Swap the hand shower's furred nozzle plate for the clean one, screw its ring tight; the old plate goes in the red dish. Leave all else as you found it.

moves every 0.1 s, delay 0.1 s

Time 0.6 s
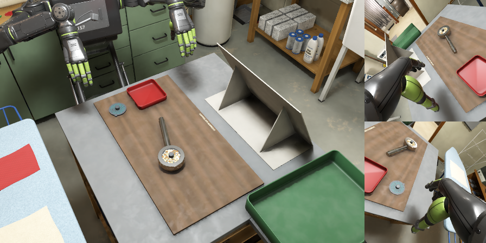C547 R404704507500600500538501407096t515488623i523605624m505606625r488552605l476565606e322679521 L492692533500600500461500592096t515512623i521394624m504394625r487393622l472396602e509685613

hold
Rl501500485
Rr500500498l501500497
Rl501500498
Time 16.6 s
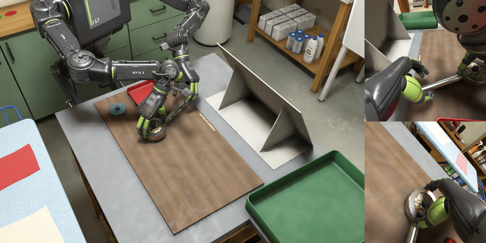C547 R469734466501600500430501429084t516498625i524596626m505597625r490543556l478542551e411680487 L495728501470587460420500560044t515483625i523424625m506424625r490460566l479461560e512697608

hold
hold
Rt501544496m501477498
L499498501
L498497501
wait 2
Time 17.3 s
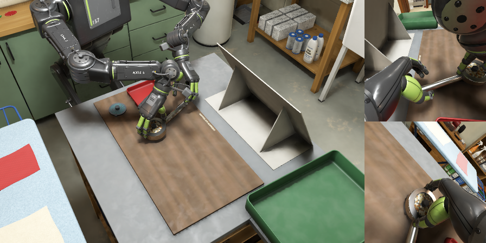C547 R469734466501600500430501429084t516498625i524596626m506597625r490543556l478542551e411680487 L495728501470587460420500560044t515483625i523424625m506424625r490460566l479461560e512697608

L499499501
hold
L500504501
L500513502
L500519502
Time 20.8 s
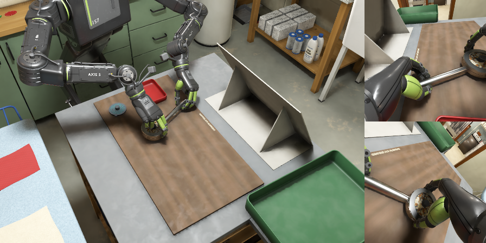C547 R469734467500600500584500445084t514498624i524596626m506597625r490543556l478542551e374670472 L495739501470587460420500560017t516468624i523437625m506435625r490457556l478458551e510702609

R499499500501463500500 Lt502474490i498512496m499514494
R499500500500466499500
R499500500500467499500t503542496m500478498
R500499500500467500500
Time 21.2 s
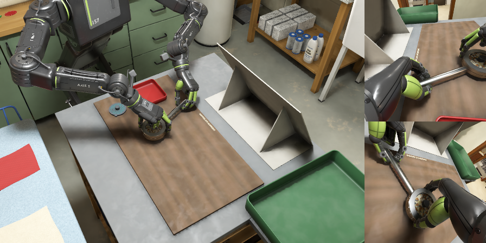C547 R469734466500600500600500502084t515498624i524596626m506597625r490543556l478542551e371671471 L495739501470587460420500560016t516468624i523437625m506436625r490457556l478458551e510702609

R501499500500466500500e512521502
R501499501501465500500e517530505
R500499501501460500500t501541497i497480501e528531508
R499500501500453501500t501540498i498481501m500479499
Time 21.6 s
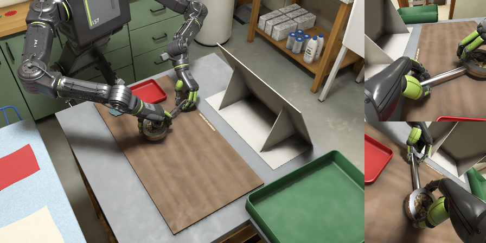C547 R469734466501600500587499549084t515498624i524596626m506597625r490543556l478542551e378682473 L495739501470587460420500560016t516468624i523437625m506436625r490457556l478458551e510702609

R499500502500451501500t501539498m501480499
R500499502500453501500 Lt502473489i499513496m500515494
R500499502500465500500t502541497m501479498
R499499503500483501500
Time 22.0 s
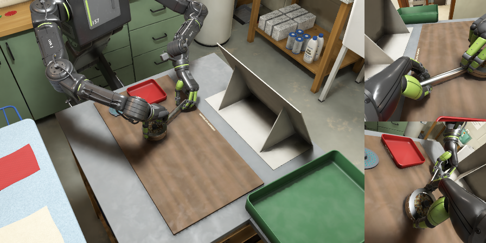C547 R469734466501600500540499592084t515497624i524595626m507596626r490543556l478542551e399682480 L495739501470587460420500560016t516468624i524438625m507436625r490457556l478458551e510702609

hold
Lt501471488m499515493
Rt501541498m500481499 Lt502469486i497514495m498517492
Rt500521501i499491501m500490500 Lt502468486i497515495
Rt501500500i500500501m500499500 Lt502469486
Rt500498500i500502500m500502500 Lm500517492
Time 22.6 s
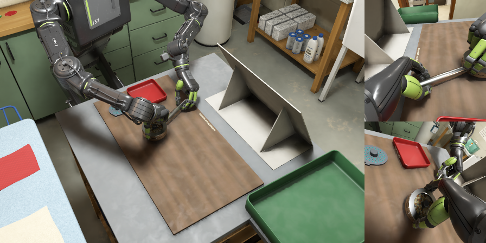C547 R469734466501600500536499593086t515496624i524596626m506596626r490543556l478542551e401682481 L495739501470587460420500560016t515468624i523438625m505436625r490457556l478458551e510702610

R500499501499502500500t500496500i500503500m500504500
R501499500499512500500t500494499i500506499m500510500r500499502l500500501
R500499500500529500500t500494499i500508499r501496503l500500503 Lt502471488i499514495m499516493
R498499500500541500500r500499505l500499504e452504483 Lm499516493
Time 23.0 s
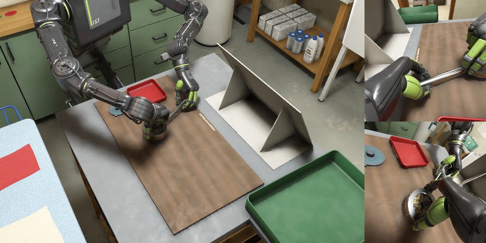C547 R470734466500600500548500588096t515490624i524601626m506603626r490542557l478542552e394683478 L495739501470586460420500560016t515468624i523438625m506436625r490457556l478458551e510702609

R498499500499546499500t500499500i500503499m500501500r500499503l501498506 Lt502472488
R499498501499547499500r500502505 Lt502473489i498513496m500515493
R500498502500544499500r500499505l501499502
R500498501500539499500r500499505l500500502
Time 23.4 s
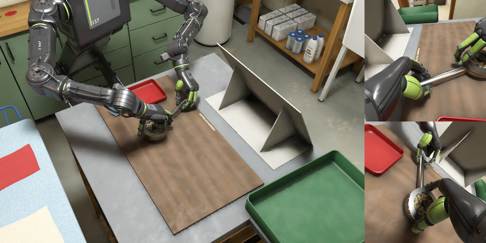C547 R469734466500600499593501537096t515488623i524604625m506606626r490541562l478540558e375682473 L495739501470587460420500560016t515468624i524438625m506436625r490457556l478458551e510702610

R500499501500536499500
R500499501500536499500l500500501 Lt501474490i498512496
R500498502500537500500
R500498501500538500500l501499501 Lt501475490m500514494
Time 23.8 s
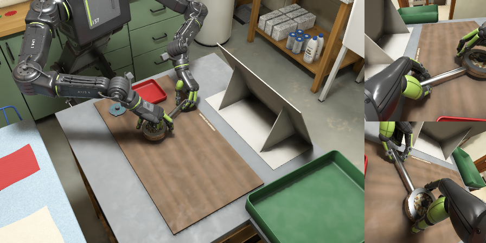C547 R470734466500600500598500482096t515488623i524604625m506606626r490540566l478540559e370680472 L495739501470587460420500560016t515468624i524438625m506436625r490457556l478458551e510702610

R501498501500541499500
R500499501500545499500
R500498501500549500500
R500498500500551500500e541505508
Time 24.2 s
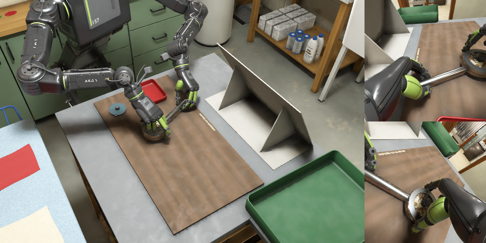C547 R470734466501600501568500427096t515488623i524604625m506606626r490540566l479539560e378682473 L495739501470587460420500560016t515468624i523438625m507436625r490457556l478458551e510702609

R500499501499553501500
R500499501499553501500
R499500501500553501500e548506519
R499500502501553501500e548497521
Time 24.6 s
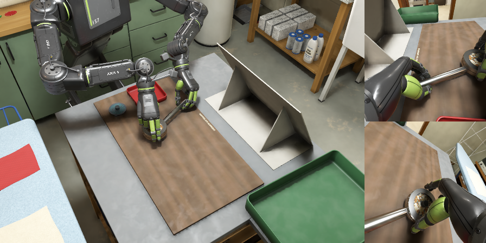C547 R470734466501600500495500400096t515488623i524604625m506606626r490540566l479539560e397685479 L495739501470587460420500560016t515468624i523438625m507436625r490457556l478458551e510702609

R499499502500553501500e546485522
R498499502500553501500e544477523
R498498501500550501500e542480526
R499497501500546500500e537489528
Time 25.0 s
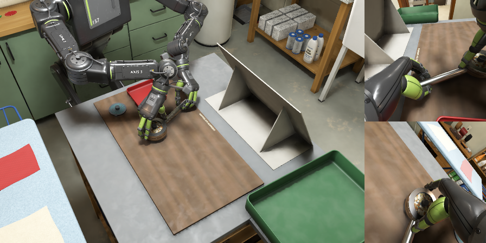C547 R470734466501600500424500434096t515488623i524604625m506606626r490540566l479539560e415677489 L495739501470586460420500560016t515468624i523438625m507436625r490457556l478458551e510702609

R499498501500536500500
R498499501500518500500
R498499501
hold
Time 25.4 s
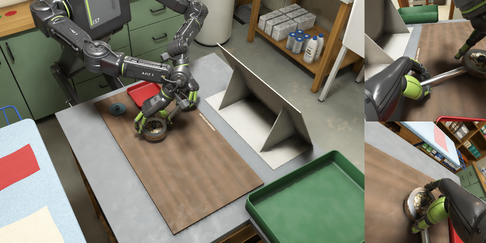C547 R470734466500600500404500472096t515488623i524604625m506606626r490540566l479539560e422677496 L495739501470586460420500560016t515468624i524438625m507436625r490457556l478458551e510702609

hold
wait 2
R499500500
hold
hold
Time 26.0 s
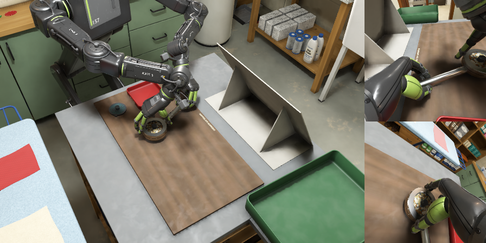C547 R470734466500600500404500471096t515488623i524604625m506606626r490540566l479539560e423677496 L495739501470586460420500560016t515468624i523438625m507436625r490457556l478458551e510702609

R498499501
hold
Rt500504501i500496500m500495499
Rt500511501i500489500m500488499
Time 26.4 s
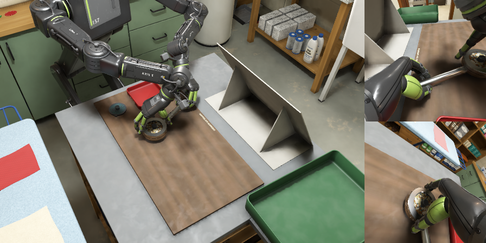C547 R470734466500600500404500471096t515489623i524603625m506605626r490540566l479539560e422677496 L495739501470586460420500560016t515468624i523438625m507436625r490457556l478458551e510702609

R498498501m500489500
R498498501500499500500t500506500i500504499m500494500
R499498501500496500500t500507502i499501501
R499498501500482500500t500522502i499491502m500489500r500500498l500500498
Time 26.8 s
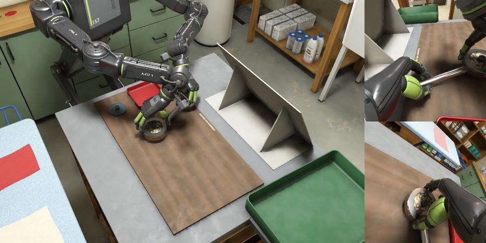C547 R470734466500600500405500468089t516496624i524602625m506598625r490540566l479539560e422677495 L495739501470586460420500560016t515468624i523438625m507436625r490457556l478458551e510702610

R498498500500467500500t500537500i499481503m500481499r500500497l501500497e478490479
R498498500500458500500t501544497i499479502m500476498
R498498500500452500500t501545496m500476498r500500497l501501497
R499498500500449500500r500500497
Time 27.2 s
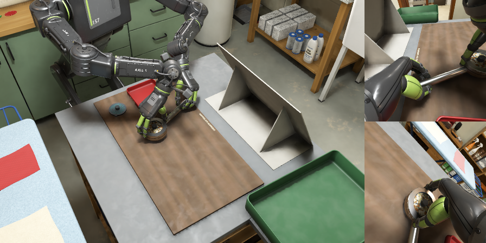C547 R470734466500600500440500420084t516498625i524598626m506597625r490540563l479539557e410672485 L495739501470586460420500560016t516468624i524438625m507436625r490457556l478458551e510702609

R499498500500448500500l500500498e462486478
R499499500500447500500i498480502r500500497l500500498
R499499500500447500500
R499499500501448500500t500544496r500501497l500501498e455495485
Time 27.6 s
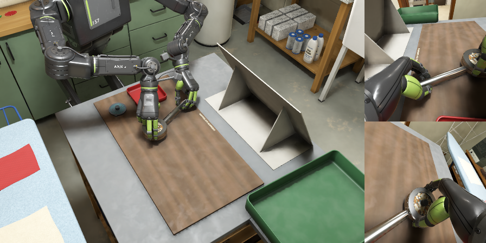C547 R469734466500600500517500401084t516498625i524598626m505597625r490540560l479540554e392668476 L495739501470586460420500560016t516468624i523438625m507436625r490457556l478458551e510702609

R499499500501448500500
R499499500500450500500e463497492 Le500499499
R499500501500454500500r500501498l500501498e472495496 Le500501499
R500500501501458500500e481493498
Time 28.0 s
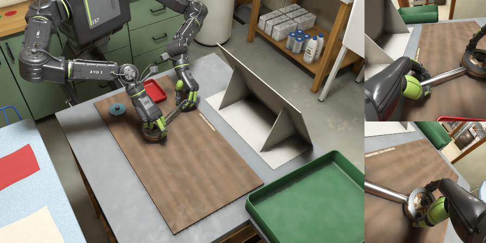C547 R469734466500600499580500440084t516499625i524598626m505598625r490541558l478541552e376665472 L495739501470587460420500560016t515468624i523438625m507436625r490457556l478458551e510702610

R500500501501463500500
R499500501501467500500t500543496r499501499
R499500501501469500500
R500500501501469500500
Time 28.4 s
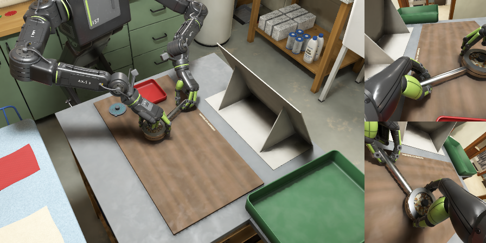C547 R469733466500600500599500488084t515499625i523598626m505598625r490542556l478541551e372666471 L495739501470587460420500560016t515468624i523438625m507436625r490457556l478458551e510702609

R500500501500468501500e505522501
R500500501500467501500e511529502
R501500501500466500500e518532504
R500500502500459500500e528531508
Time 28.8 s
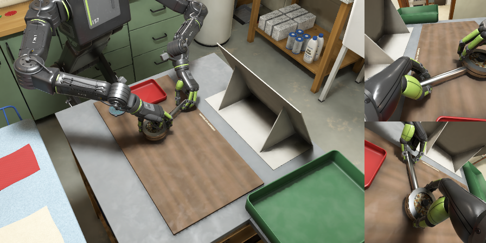C547 R469733466501600500593499536084t515498625i524598626m505597625r490542556l478541551e376677472 L495739501470587460420500560016t515468624i523438625m507436625r490457556l478458551e510702610

R500500502500453501500
R500500502500452501500
R500500502500454501500
R500500503500467501500
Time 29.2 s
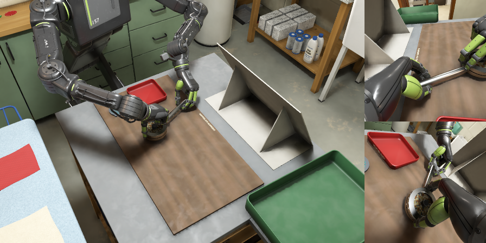C547 R469733466502600500548499588084t515498625i524598626m505597625r490542556l478541551e396681478 L495739501470587460420500560016t515468624i523438625m507436625r490457556l478458551e510702609

R499499503499485501500
hold
R499500502
hold
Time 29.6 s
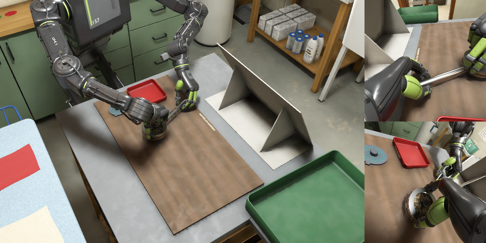C547 R469733466502600500536499593084t514498625i524597626m505597625r490542556l478541551e401680481 L495739501470587460420500560016t515468624i523438625m507436625r490457556l478458551e510702610

Rt501542497i499482501m501478498r500501500
Rt500520501i499491501m501489500
Rt500499500i500501500m500501500r500499500
R499499502499501501500t500498500i500502500m500502500r500499500
R499499502500502501500t500497500i500503500m500505500
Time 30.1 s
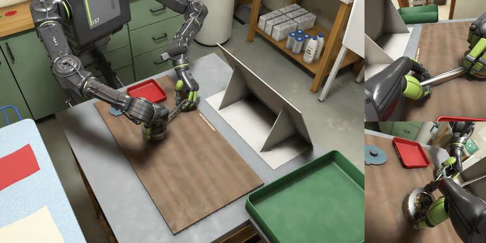C547 R469733466501600500536500593089t514494624i524599626m506598625r490541556l478541551e401680481 L495739501470587460420500560016t515468624i523438625m507436625r490457556l478458551e510702610

R499500501500513501500t500494499i500505499m500509500r500499502l500499501 Li498513495m499515493
R500500500499530500500t501494499i500505499r500499504l500499503e461502485
R498499500499542500500t502495499i500504499m500504500r500499507l501497504
R498497501500546500500t501498499l501499505
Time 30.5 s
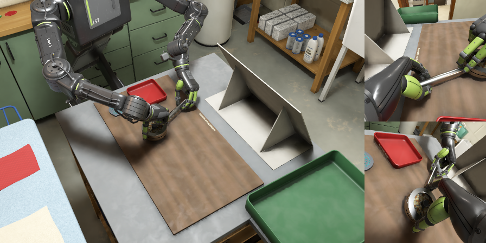C547 R469734466500600500569501572096t515488623i524603625m506606625r490540560l478540554e387681475 L495739501470587460420500560016t515468624i523438625m507436625r490457556l478458551e510702610

R499498501500547499500i500502499r500500504 Lt502473489
R500498501499544499500t500501500r500500502l501500503e469488493
R500498501499539499500m501500500r500500502l500500502
R500498501500536499500i500501500r500500502l500500502
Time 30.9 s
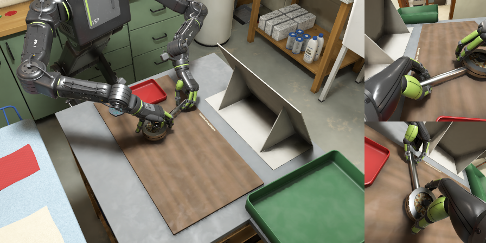C547 R469734466500600499599500515096t515487622i524605624m506606625r490540564l479539558e372677472 L495739501470587460420500560016t515468624i523438625m507436625r490457556l478458551e510702610

R500499501500535499500
R500498501500535500500e499499500
R500498501500536500500
R501498501499539499500
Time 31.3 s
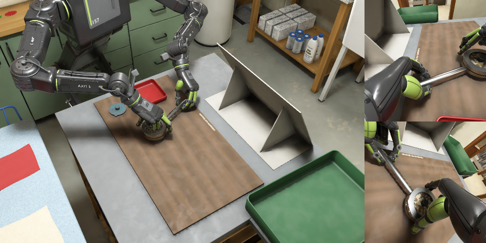C547 R469734466500600500593500463096t515487623i524606624m507606625r490540566l478539559e371676472 L495739501470587460420500560016t515468624i523438625m507436625r490457556l478458551e510701609

R500498501499542499500
R500498501500546500500e530503504
R500499501500551500500
R501498500500553500500e544504510
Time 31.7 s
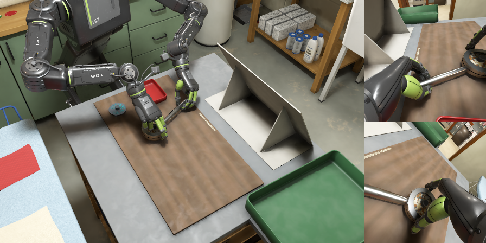C547 R469734466501600500538500408096t515487623i524606624m507606625r490540566l478539559e382678473 L495739501470587460420500560016t515468624i523438625m507436625r490457556l478458551e510701609

R500499501500553501500
R499499501500553501500
R499499502500553501500e547505521 Lm499516492
R499500502500553501500e548492523
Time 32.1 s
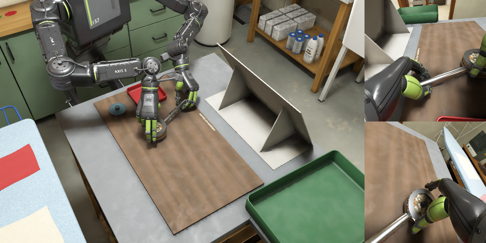C547 R470734466501600500460501408096t515487623i524606624m507606625r490540566l478539559e401680480 L495739501470587460420500560016t515468624i523438625m507436625r490457556l478458551e510702609

R499499502500553502500e545480525
R499498501500551501500e540486527
R499497501500547500500
R499498501500539500500e531502528
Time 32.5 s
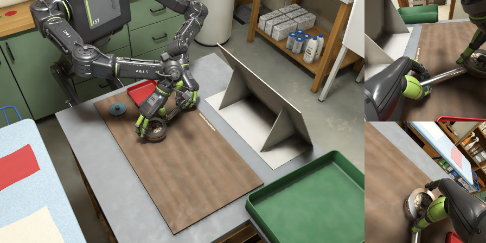C547 R470733466501600500411501453096t515487623i524606624m507606625r490540566l478539559e418676491 L495739501469586460420500560016t516468624i523438625m507436625r490457556l478458551e510702609

R498500501500521500500
hold
hold
R498499501500500500500
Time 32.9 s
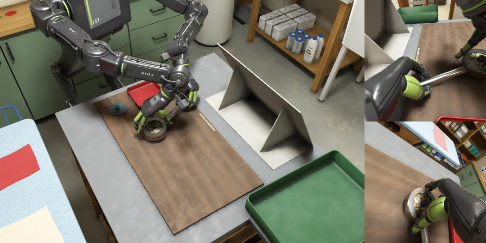C547 R470733466501600500404500471096t515487623i524606624m507606625r490540566l478539559e422676495 L495739501470586460420500560016t516468624i523438625m507436625r490457556l478458551e510702609

hold
R499499501t500509502i500492501m500492500
Ri500488501m500488500
R499500501500499500500i500494501m500488500
Rt500501501i500501500m500495500
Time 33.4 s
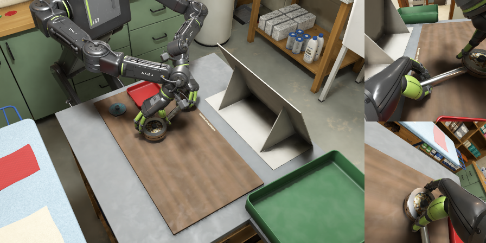C547 R470734466500600500404500471090t515493624i524598625m507598625r490540566l478539559e422676495 L495739501470586460420500560016t516468624i523438625m507436625r490457556l478458551e510702609

R499499501500493500500t500510503i500495501m500496500r500500499
R499499500500477500500t500527504i499485502m500488500r500500497l501500498
R499499500500464500500t500543501i499477502m500479499
R499499500500456500500t501543499i499478501m500478498r500500497l501501497e470490476
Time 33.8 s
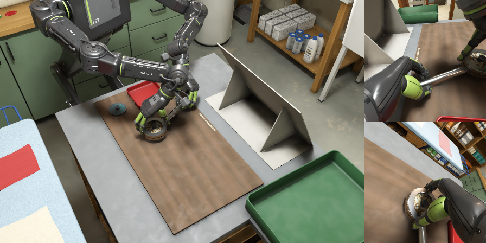C547 R470734466500600500414500449086t515496625i524597626m506598625r490540564l479539558e416675489 L495739501469586460420500560016t516468624i523438625m507436625r490457556l478458551e510702609

R499499500500450500500i498478501m500478498r500500497
R499499501500448500500i498478501l500500498e464486477
R499499500500448500500r500500497l500500498
R499499500500448500500l500500498
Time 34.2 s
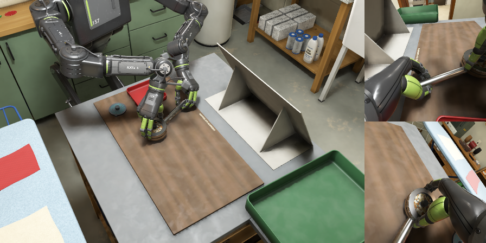C547 R470734466500600500473500404085t515497626i524596626m506597625r490540561l479540555e400669479 L495739501470587460420500560016t516468624i523438625m507436625r490457556l478458551e510702609

R499500501501448500500e458492484
R499500501501447500500r500501497l500501498
R499500501500447500500
R499500500500452500500e465498493 Le499500499
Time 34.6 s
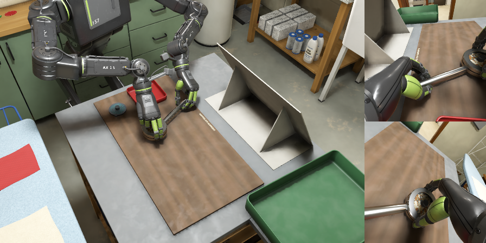C547 R470733466500600500551500414085t515497626i524597626m506597625r490541558l478541553e381667473 L495739501470587460420500560016t516468624i523438625m507436625r490457556l478458551e510702609

R499500501501456500500r500501499l500501498e477493497
R499501501501460501500 Le500498498
R499501501501465501500
R500501500501468500500r500501499
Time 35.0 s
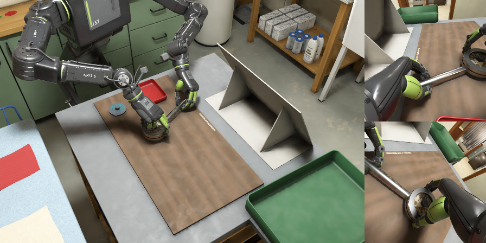C547 R469733466500600499593500463084t515497626i524597626m506597625r490542557l478542551e373663472 L495739501470587460420500560016t516468624i523438625m507436625r490457556l478458551e510701609

R499501500501470500500 Lt501472488
R500501500501470501500e501521500 Li498513495e500500500
R500501500501468501500e505533501
R500501501501467501500e511535503
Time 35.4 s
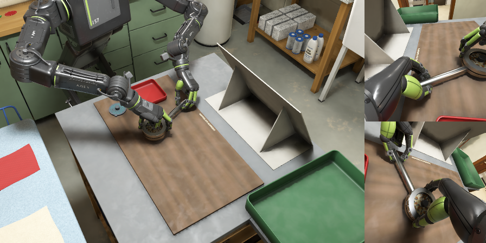C547 R469733466501600499600500509085t516497626i524597626m506597625r490542556l478542551e373671471 L495739501470586460420500560016t516468624i523438625m507436625r490457556l478458551e510701609

R500500501501464501500e521535506
R500501502501457501500e536529509
R500501502501452501500
R500501502501453502500t500541499m500478499r499501500 Lt502471488m498517492
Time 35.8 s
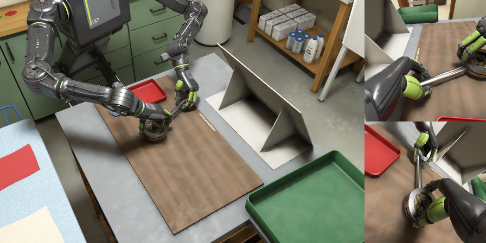C547 R469733466502600499577499563085t516497626i524597626m506597625r490542556l478542551e386682475 L495739501470587460420500560016t516468624i523438625m507436625r490457556l478458551e510701609

R500501502501457502500
R499500503500472501500
hold
R499501503500498502500
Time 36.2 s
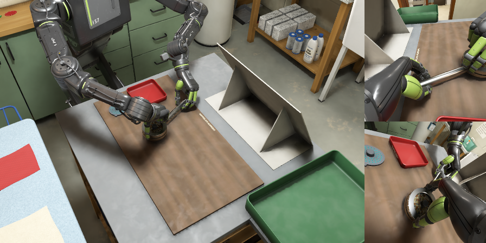C547 R470733466502600500536500593085t516497626i524596626m506597625r490543556l478542551e401681480 L495739501469586460420500561016t515468624i523438624m506436625r490457556l478458551e510701609

hold
hold
Rt499533501i499482501m500483499
R499501503500501501500t499512502i499493501m500493500
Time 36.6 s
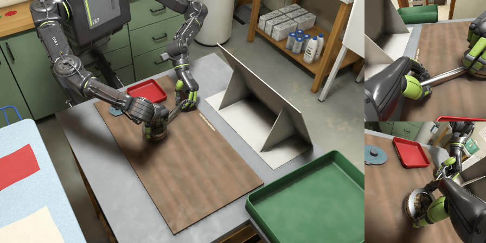C547 R470733466501600500536500593085t516497625i524596626m506597625r490543556l478542551e402681481 L495739501470586460420500561016t515468624i523438625m506436625r490457556l478458551e510701609

Rt500499500i500501500m500501500
R499501502500505501500t500498499i500503500m500503500
R499501501500520501500t501498499i500505500m500505500
R499500501500536500500t501496499i500507499m500510500r500500503l500499501
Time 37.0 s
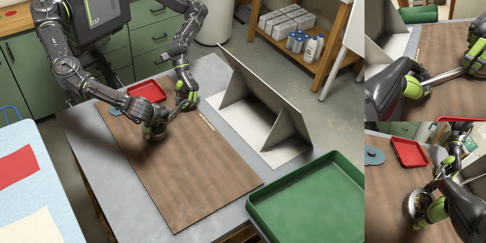C547 R470734466500600500548500588092t515493624i524600626m506600625r490543556l478542551e397682479 L495739501469586460420500561016t515468624i523438625m506436625r490457556l478458551e510701609

R499498502500544500500t501495499i500506499m500508500r500498506l501498505e449502484
R499498502500548500500m500504500r500499504l500498504
R500498502500547499500t499498500r500498506l501499506
R500498502501542499500
